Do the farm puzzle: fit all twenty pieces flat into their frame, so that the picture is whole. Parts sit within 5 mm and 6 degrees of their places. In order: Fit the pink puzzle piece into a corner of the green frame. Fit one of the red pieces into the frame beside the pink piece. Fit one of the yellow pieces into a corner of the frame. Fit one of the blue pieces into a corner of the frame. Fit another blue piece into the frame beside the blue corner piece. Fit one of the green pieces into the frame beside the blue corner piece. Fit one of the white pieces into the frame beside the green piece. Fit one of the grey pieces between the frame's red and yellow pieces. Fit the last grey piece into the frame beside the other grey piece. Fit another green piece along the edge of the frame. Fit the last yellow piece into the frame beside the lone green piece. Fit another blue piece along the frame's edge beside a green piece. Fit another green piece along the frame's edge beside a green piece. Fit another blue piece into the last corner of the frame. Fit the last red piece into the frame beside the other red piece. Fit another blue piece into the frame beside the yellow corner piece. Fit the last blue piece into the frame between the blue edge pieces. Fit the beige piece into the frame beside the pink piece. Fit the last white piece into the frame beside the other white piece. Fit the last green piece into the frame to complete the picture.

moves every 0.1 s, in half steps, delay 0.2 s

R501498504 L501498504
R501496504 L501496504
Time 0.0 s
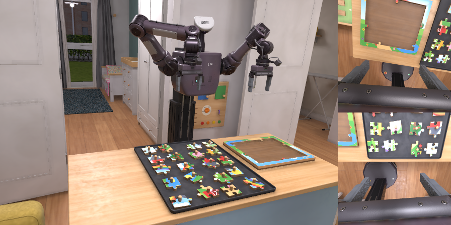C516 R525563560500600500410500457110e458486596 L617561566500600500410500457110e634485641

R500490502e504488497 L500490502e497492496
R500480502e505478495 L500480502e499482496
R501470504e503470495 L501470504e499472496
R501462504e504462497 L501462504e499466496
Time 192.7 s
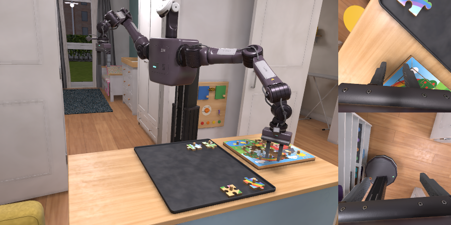C516 R401545635500600500436500577110e419468709 L612621489500600500418500557036e599517554

L423510428500514500500
L438520445500512500500
L460524464498508500500
L481522483498504500500
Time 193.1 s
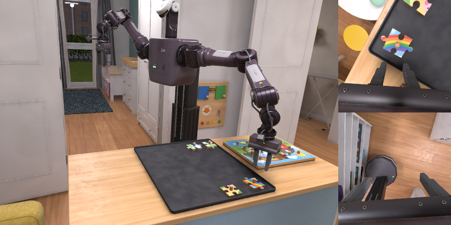C516 R401545635500600500436500577110e419468709 L593622470500600500425500566036e586522538

L495512495
hold
hold
hold
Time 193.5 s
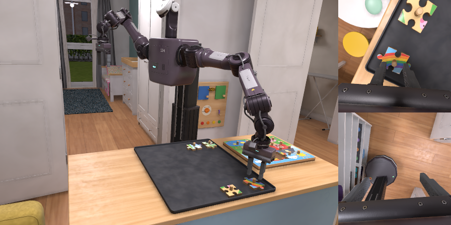C516 R401545635500600500436500577110e419468709 L587627465500600500428500569036e580525532

L500512502
L500528502502500498464
L500528502
L498520502
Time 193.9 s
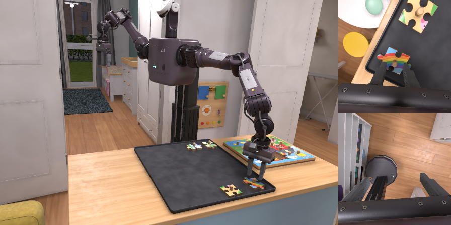C516 R401545635500600500436500577110e419468709 L587629464500600499428500569036e579525532

L499508504
hold
hold
hold
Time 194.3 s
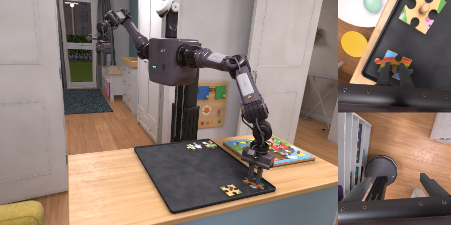C516 R401545635500600500436500577110e419468709 L587634464501600501428500569012e577527530

hold
L500498502
hold
L502498502
hold
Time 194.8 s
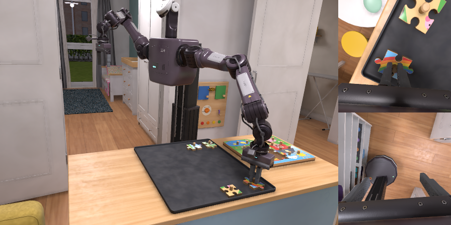C516 R401545635500600500436500577110e419468709 L587634464501600500428500569011e577527530

hold
hold
L500476502
L501454506
L513444518500488500500
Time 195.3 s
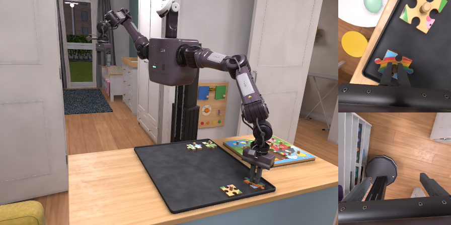C516 R401545635500600500436500577110e419468709 L587634464501600500428500569011e576527530

L528442534500474502500
L550456559500460502500e562484555
L568474580500448500500e571486571
L576488589500442500500
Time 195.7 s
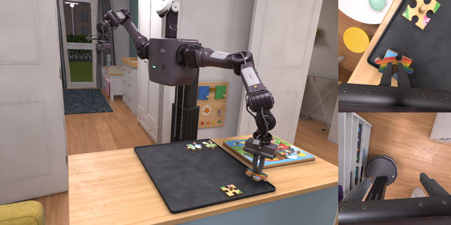C516 R401545635500600500436500577110e419468709 L590623468501600500421500562011e584522536

L576494589500440502500
L576498589500440500500
L576498589500440500500
L576498589500442500500e535506577
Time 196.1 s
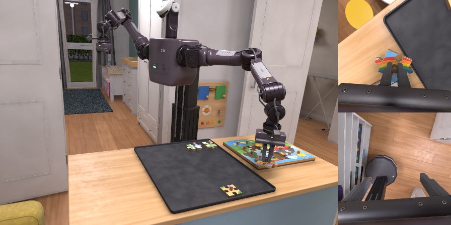C516 R401545635500600500436500577110e420468709 L606619486500600500403500523011e598519553

L578498589500442500500
L578500589500442500500
L575502587500444500500
L563506575500450500500
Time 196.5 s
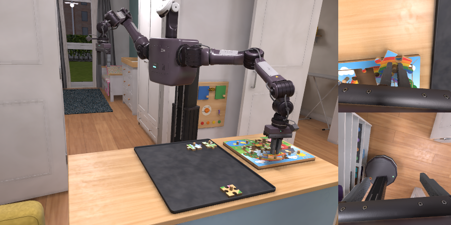C516 R401545635500600500436500577110e419468709 L623619505500600500402500478011e606520570

L551510561500458500500
L535514541500470500500
L522516523500482500500
L508510511500492500500
